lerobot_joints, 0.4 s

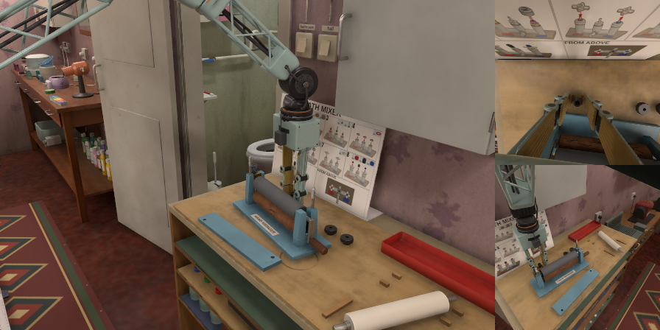R joints 21 56 75 0 48 -12, 915 -340 48, 1 0 -100, -16 -99 0, 43. Torso joints 164. Base. Camera 151 -1112 591, 56 73 -38, 79 -61 0
{"j1.pos": 21.1, "j2.pos": 56.3, "j3.pos": 75.4, "j4.pos": 0.4, "j5.pos": 47.9, "j6.pos": -12.3, "grip.pos": 24, "t1.pos": 164.2, "forward.pos": 0.0, "left.pos": 0.0, "turn_left.pos": 0.0}

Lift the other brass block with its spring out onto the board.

{"j1.pos": 21.1, "j2.pos": 55.1, "j3.pos": 75.2, "j4.pos": 0.4, "j5.pos": 49.4, "j6.pos": -12.2, "grip.pos": 24, "t1.pos": 164.3, "forward.pos": 0.0, "left.pos": 0.0, "turn_left.pos": 0.0}
